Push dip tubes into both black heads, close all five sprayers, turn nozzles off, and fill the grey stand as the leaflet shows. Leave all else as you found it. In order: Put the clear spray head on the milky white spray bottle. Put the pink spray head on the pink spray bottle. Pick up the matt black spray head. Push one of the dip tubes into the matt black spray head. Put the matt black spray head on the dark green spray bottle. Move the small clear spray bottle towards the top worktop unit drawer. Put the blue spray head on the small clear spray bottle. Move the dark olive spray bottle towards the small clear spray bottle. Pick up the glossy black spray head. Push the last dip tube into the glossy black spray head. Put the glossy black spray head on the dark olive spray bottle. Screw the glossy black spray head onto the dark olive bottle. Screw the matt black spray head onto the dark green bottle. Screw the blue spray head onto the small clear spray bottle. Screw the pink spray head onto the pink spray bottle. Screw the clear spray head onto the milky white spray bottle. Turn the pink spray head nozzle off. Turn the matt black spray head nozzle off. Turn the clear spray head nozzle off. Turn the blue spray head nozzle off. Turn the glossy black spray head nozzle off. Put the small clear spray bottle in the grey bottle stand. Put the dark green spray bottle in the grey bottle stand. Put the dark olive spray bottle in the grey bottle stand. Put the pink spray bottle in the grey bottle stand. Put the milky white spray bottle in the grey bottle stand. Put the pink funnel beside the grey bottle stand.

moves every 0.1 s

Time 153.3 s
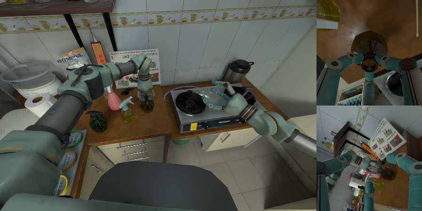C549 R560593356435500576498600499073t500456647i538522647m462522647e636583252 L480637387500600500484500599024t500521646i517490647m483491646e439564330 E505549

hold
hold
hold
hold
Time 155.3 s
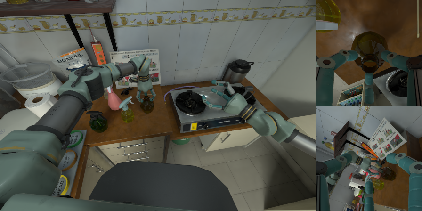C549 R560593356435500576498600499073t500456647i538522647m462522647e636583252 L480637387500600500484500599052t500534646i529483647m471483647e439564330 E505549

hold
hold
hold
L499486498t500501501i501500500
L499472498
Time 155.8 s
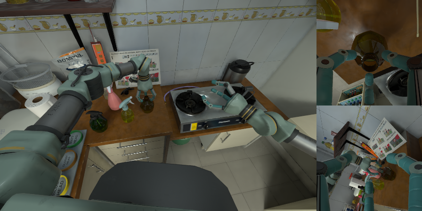C549 R560593356435500576498600499073t500456647i538522647m462522647e636583252 L480635387500600500484500599054t500535647i531482647m470483647e439564330 E505549

L500458499t500501500
L500455499
L500466499
L499481498
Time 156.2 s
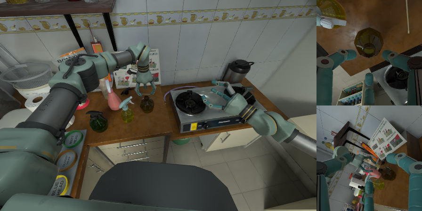C549 R560593356435500576498600499073t500456647i538522647m462522647e636583252 L480622388500600500484500599055t500536646i531482647m470483647e437556331 E505549

hold
hold
hold
hold
L499512498
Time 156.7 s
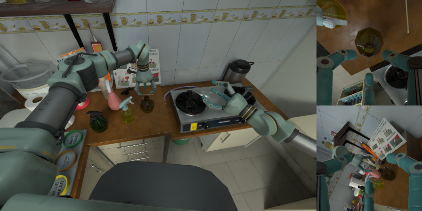C549 R560593356435500576498600499073t500456647i538522647m462522647e636583252 L480622387500600500484500599055t500536646i531482647m470483647e437555331 E505549

L499525499
L499533498499501500500
L499532499
L499526498500500500500
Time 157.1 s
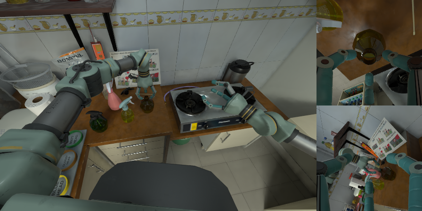C549 R560593356435500576498600499073t500456647i538522647m462522647e636583252 L480631388500600499485501599055t500536646i531482647m470483647e439560331 E505549

L499520498
L499511498
hold
hold
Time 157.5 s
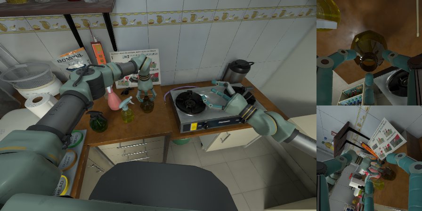C549 R560593356435500576498600499073t500456647i538522647m462522647e636583252 L480637388500600500484500599055t500536646i531482647m470483647e440564330 E505549

hold
Lt500496500i495502500m504502500
Lt500495500i495503500
Lt500495500i495503500m504502500
Lt500495500i495503500m504502500
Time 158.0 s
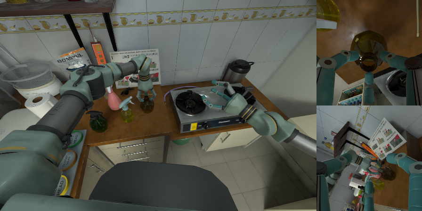C549 R560593356435500576498600499073t500456647i538522647m462522647e636583252 L480637388500600500484500599045t500531646i526485647m473485647e440564330 E505549

Lt500495500i495503500m504502500
Lt500495500i495503500m504503500
Lt500495500i495503499m504503500
Lt500495500i495503499m504503500
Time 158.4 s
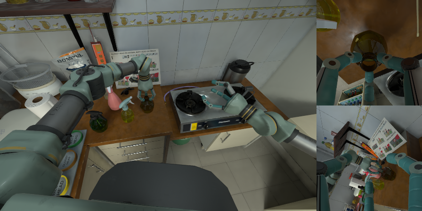C549 R560593356435500576498600499073t500456647i538522647m462522647e636583252 L480637388500600500484500599033t500524646i520488647m478488647e440564330 E505549

Lt500495500i495503500m504502500
Lt500495500i499500500m505502500
Lt500501500m505502500
Lt500501500i501500499m505503500
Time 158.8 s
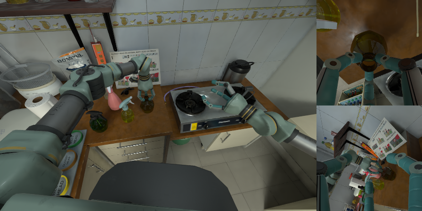C549 R560593356435500576498600499073t500456647i538522647m462522647e636583252 L480637388500600500484500599028t500522647i520488647m482489647e440564330 E505549

Lt500494498i491505497m506504497
Lt500489496i486508494m510506494
Lt500491497i487507495
Lt500490496i487508494m511506494
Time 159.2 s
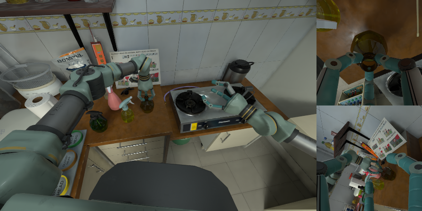C549 R560593356435500576498600499073t500456647i538522647m462522647e636583252 L480637388500600500484500599025t500521647i519489647m483490646e440564330 E505549

Lt500489495i485509493m513507493
hold
hold
L498488498e503500501
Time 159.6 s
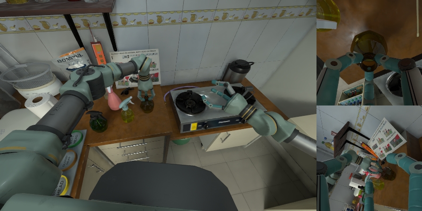C549 R560593356435500576498600499073t500456647i538522647m462522647e636583252 L480637387500600500484500599025t500520646i518489647m483490646e440564330 E505549

L499479497e500493501
L499471495t500489495i484509492m514508493
L501470489
L504480474t500487495i482510491m515509492
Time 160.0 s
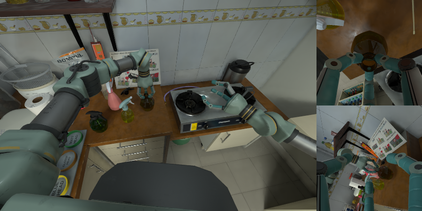C549 R560593356435500576498600499073t500456647i538522647m462522647e636583252 L481629386500600500484500599025t500520646i518489647m483490646e438561330 E505549

L506492460t500486494i480512489m517510491
L507505454t500485493i480512488m518510490
L506513458
L504518472
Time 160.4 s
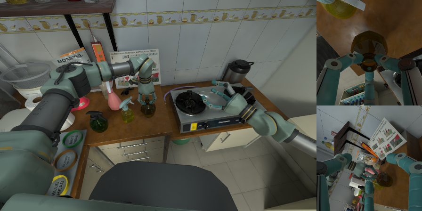C549 R560593356435500576498600499073t500456647i538522647m462522647e637583252 L483631372500600500484500599024t500520646i518489647m483491646e428561329 E505549

L502519485
L501515495
L500511498
hold
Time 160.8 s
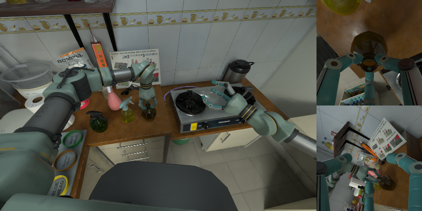C549 R560593356435500576498600499073t500456647i538522647m462522647e636583252 L484637370500600500484500599024t500520646i517489646m483491646e428565328 E505549

L498501498
hold
Lm519508490
hold
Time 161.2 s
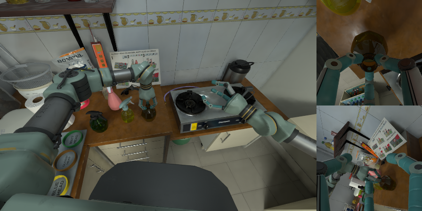C549 R560593356435500576498600499073t500456647i538522647m462522647e636583252 L484637370500600500484500599024t500520646i518489646m483490646e428565329 E505549

hold
L499499499t500492497i490507495m510505496
Lt500501500i499500500m500501500
Lt500502500i501499500m499500500
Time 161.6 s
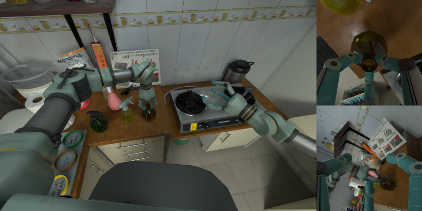C549 R560593356435500576498600499073t500456647i538522647m462522647e636583252 L484637370500600500484500599027t500521647i519488647m482490647e428565329 E505549

Lt500503500i502499500m498499500
Lt500503500i503498500m497498500
Lt500507500i507497500m493495500
Lt500511500i510495500m489493500
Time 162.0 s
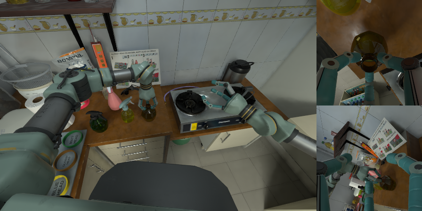C549 R560593356435500576498600499073t500456647i538522647m462522647e636583252 L484637370500600500484500599038t500527647i523486647m477487647e428565329 E505549

Lm491495500
Lm495497500
hold
hold
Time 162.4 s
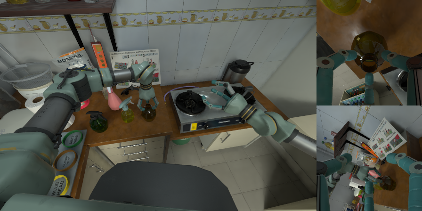C549 R560593356435500576498600499073t500456647i538522647m462522647e636583252 L484637370500600500484500599053t500535647i530482647m470483647e428565329 E505549

hold
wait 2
L499485499
L497470499
L490456497
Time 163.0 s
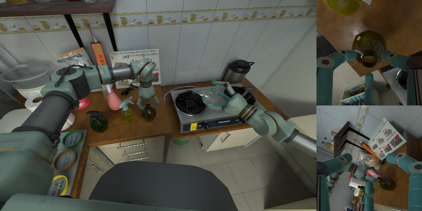C549 R560593356435500576498600499073t500456647i538522647m462522647e636583252 L484633370500600500484500599053t500535647i530482647m470483647e427563329 E505549

L481450494
L470447491
L463445489
L459445489
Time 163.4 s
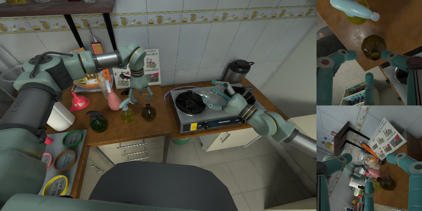C549 R560593356435500576498600499073t500456647i538522647m462522647e636583252 L474614368500600500484500599053t500535647i530482647m470483647e418552327 E505549

L459445488
L459445488
L461447488
L472462492
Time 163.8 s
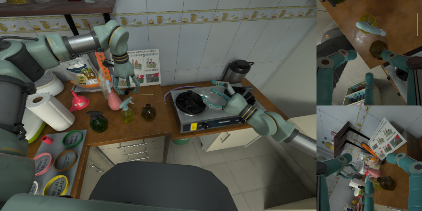C549 R560593356435500576498600499073t500456647i538522647m462522647e637583252 L461596365500600500484500599053t500535647i530482647m470483647e406540322 E505549

L485480495
hold
hold
hold
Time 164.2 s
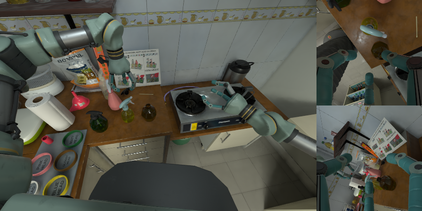C549 R560593356435500576498600499073t500456647i538522647m462522647e637583252 L459593364500600500484500599053t500535647i530482647m470483647e403537320 E505549

hold
hold
B500500499
B503503491
B510507477
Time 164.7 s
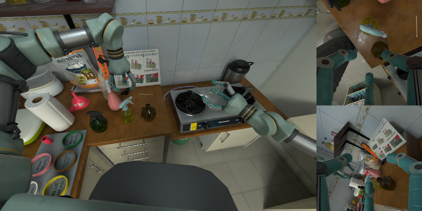C549 R560593356435499576498600499073t500456647i538522647m462522647e636583253 L459593364500600500484500599053t500535647i530482647m470483647e403537320 E505549

B517511461
B522514448
L498501503 B526517438
B529518432
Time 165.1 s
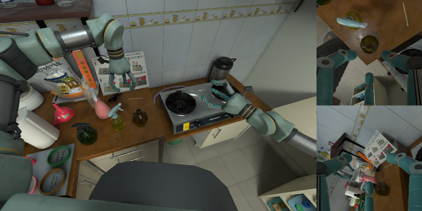C549 R560593357435500576498600499073t500456647i538522647m462522647e636583253 L459594365500600500484500599053t500535647i530482647m470483647e404537321 E505549

B530518430
B529518433
B525516441
B520513452
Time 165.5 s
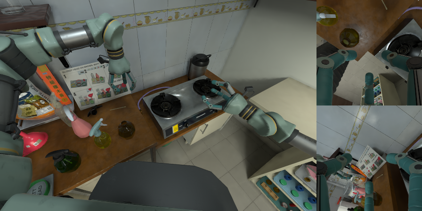C549 R561594356435500576498600498073t500456647i538522647m462522647e637583251 L459594364500600499484501599053t500535647i530482647m470483647e404537319 E505549

B514509466
B508505482
hold
hold
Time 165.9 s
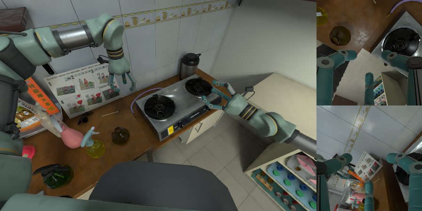C549 R561593355435500576498600499073t500456647i538522647m462522647e637583251 L459593363500600499484501599053t500535647i530482647m470483647e403537319 E505549

hold
hold
hold
hold
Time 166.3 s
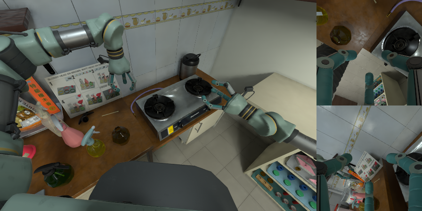C549 R560593356435500576498600499073t500456647i538522647m462522647e637583253 L459593364500600500484500599053t500535647i530482647m470483647e403537320 E505549

hold
hold
hold
hold
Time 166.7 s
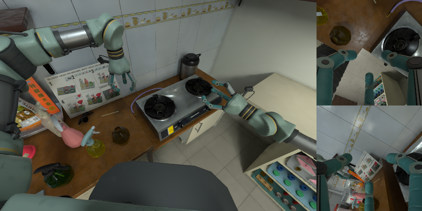C549 R560593356435500576498600499073t500456647i538522647m462522647e637583252 L459593364500600500484500599053t500535647i530482647m470483647e403537320 E505549

hold
hold
hold
E510500
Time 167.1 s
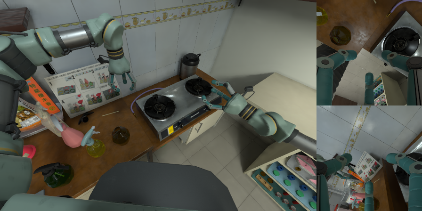C549 R561593356435500576498600499073t500456647i538522647m462522647e637583252 L459593364500600500485500599053t500535647i530482647m470483647e404537320 E505549

E535500
E564500
E582500
E578500
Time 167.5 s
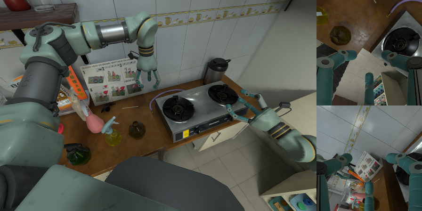C549 R590593336457500590498600499073t500456647i538522647m462522647e637583216 L494593370500600500510500599053t500535647i530482647m470483647e429537341 E519549

E553500
hold
hold
hold
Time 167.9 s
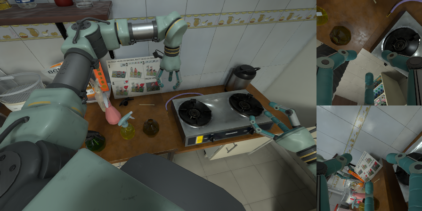C549 R603593323470500595497600500073t500456647i538522647m462522647e634583198 L513593369500600500524500597053t500535647i530482647m470483647e445537350 E527549

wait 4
Rt500495501i505503501m495503501
Rt500482503i515509503m485509503
Rt500470501i523513501m478513502
Rt500470498i527515498m473515498
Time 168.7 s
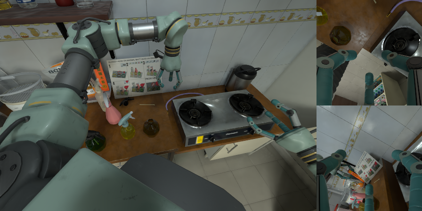C549 R603593323470500595497600500096t500444649i548528649m452528649e634583198 L513593369500600500524500597053t500535647i530482647m470483647e445537350 E527549

Rt500483498i519511497m481511497
Rt500491498
Rt500495499
hold
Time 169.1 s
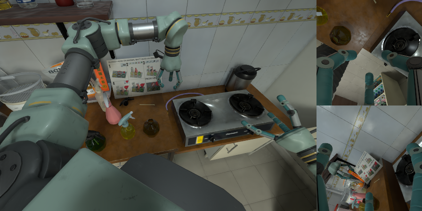C549 R603593323470500595497600500142t500418647i571541647m430541647e634583198 L513593369500600500524500597053t500535647i530482647m470483647e445537350 E527549

Rt500499500
Rt500506500i497498500m504498500 L496500500t500504500i503498500m497498500
Rt500513500i490494500m510494500 L486506504500504499500t500507500i506497500m494496500
R497498499t500512500i490494500m510494500 L475514508501509498500
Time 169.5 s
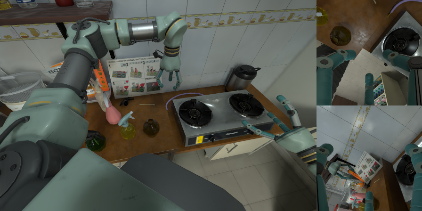C549 R603593323470500595497600500137t500424647i566538647m434538647e634583198 L512594370500600500525500597060t500538647i532481647m467481647e444537350 E527549

Rt500510499i491495499m509494499 L466519512501512498500
R496498500t500506500i491495500m509494500 L462521513501513498500
Rt500505500i491495500m510494500 L461522514501513498500
R497498500t500505500i490494500m511494500 L461522513501513498500
